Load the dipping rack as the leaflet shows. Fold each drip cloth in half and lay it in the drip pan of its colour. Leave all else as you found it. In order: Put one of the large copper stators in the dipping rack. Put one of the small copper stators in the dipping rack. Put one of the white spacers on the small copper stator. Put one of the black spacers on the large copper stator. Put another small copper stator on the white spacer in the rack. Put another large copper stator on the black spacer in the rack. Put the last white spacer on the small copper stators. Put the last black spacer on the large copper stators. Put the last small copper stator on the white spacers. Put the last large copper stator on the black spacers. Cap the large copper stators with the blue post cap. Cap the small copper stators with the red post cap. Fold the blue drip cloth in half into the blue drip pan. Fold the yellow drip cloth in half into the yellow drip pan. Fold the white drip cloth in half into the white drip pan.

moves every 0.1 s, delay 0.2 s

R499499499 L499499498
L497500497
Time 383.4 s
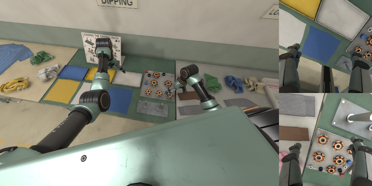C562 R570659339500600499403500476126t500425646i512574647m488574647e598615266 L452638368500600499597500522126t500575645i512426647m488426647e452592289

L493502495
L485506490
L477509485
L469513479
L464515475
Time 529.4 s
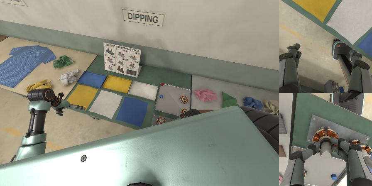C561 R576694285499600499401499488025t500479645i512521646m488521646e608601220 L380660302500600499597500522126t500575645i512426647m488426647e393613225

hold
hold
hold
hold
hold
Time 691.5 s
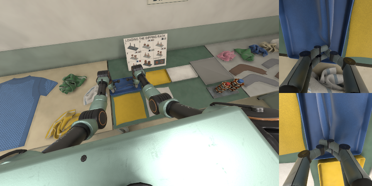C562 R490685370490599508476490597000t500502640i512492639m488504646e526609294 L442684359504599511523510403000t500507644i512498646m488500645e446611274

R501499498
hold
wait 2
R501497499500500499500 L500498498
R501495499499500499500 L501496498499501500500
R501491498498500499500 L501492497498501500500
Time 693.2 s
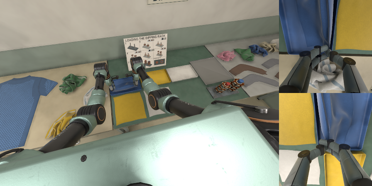C562 R491671367494599492476506597000t500502640i512492639m488504646e525605298 L442670355508600495522493403000t500507644i512498646m488500645e445606279

R501483495495500498500 L502482495495500499500
R501483494495500499500 L501482495495500499500
R501482494495500499500 L500482496496500499500
R501482495496499499500 L500482496496500499500
R501483496496499499500 L500483495495500499500
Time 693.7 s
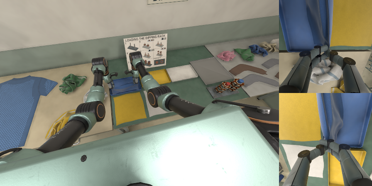C562 R492662364496598483475515596000t500502640i512492639m488504646e524602301 L443661353510599486521484404000t500507644i512498646m488500645e444603282

R501484496496500499500 L501484495495501499500
R501486496496500499500 L501486496496501499500
R501489497497500499500 L501490496497500499500
R501493498 L501494497
R501496498499500500500 L501497498
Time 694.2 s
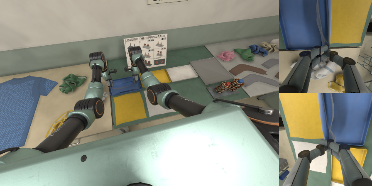C562 R492654363498597476475522594000t500502640i512492639m488504645e523599303 L443654352511597479520477405000t500507644i512498646m488500645e444600284

hold
R501499499
L500499499
hold
hold
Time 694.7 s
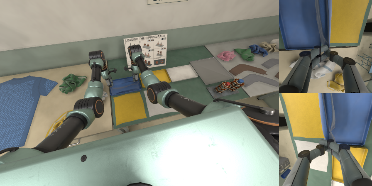C562 R492653362498597475475524594000t500502640i512492639m488504645e523599304 L443653351512597478520476405000t500507644i512498646m488500645e444600284

hold
hold
hold
hold
hold
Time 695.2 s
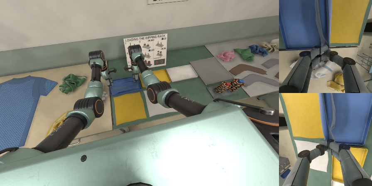C562 R492653363498597475475524594000t500502640i512492639m488504645e523599304 L443653351512597478520476405000t500507644i512498646m488500645e444600284

hold
hold
hold
hold
hold
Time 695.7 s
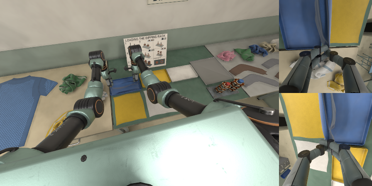C562 R492653363498597475475524594000t500502640i512492639m488504645e523599304 L443653351512597478520476405000t500507644i512498646m488500645e444600284

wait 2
R500500499 L500500499
R501502499501500500500 L500502499501500500500
R501504500502500500500 L500504500502500500500
R500507500502500501500 L500507500502500501500
R500509501503500501500 L499509501503500501500
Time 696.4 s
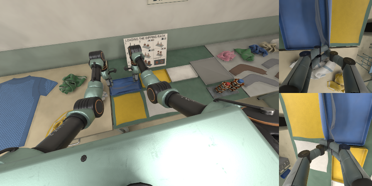C562 R492654363498597476475523594000t500502640i512492639m488504645e523599303 L443654351512597479520477405000t500507644i512498646m488500645e444601284

R501510502503500501500 L500511502504500501500
R500510504504501501500 L499510503504500501500
R499509506505501501500 L500509504505500501500
R499509506506500501500 L499509506505500501500
R499508507506500501500 L499509507505499501500
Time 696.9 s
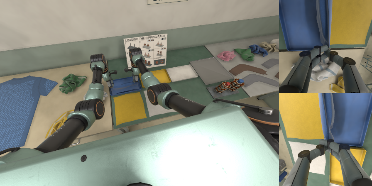C562 R492660365496598481475517595000t500502640i512492639m488504646e524601302 L443659353510598484521483404000t500507644i512498646m488500645e444602282

R498508507506501501500 L498508508506499501500
R498508507505501502500 L498508507506500502500
R498509506506500502500 L498508507506500502500
R499508506506500501500 L499508507506499501500
R499509506506500501500 L499509507506499501500
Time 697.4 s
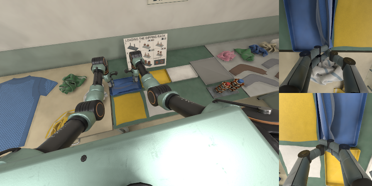C562 R491665369494599491476508597000t500502640i512492639m488504646e524602301 L442664358508600494522492403000t500507644i512498646m488500645e444603282

R499508508506501502500 L498509506507500501500
R499509508506501502500 L498509506507500502500
R499508507507501502500 L498509507506499502500
R499509506507500501500 L498508507506499502500
R498509506506500501500 L498508507506500501500
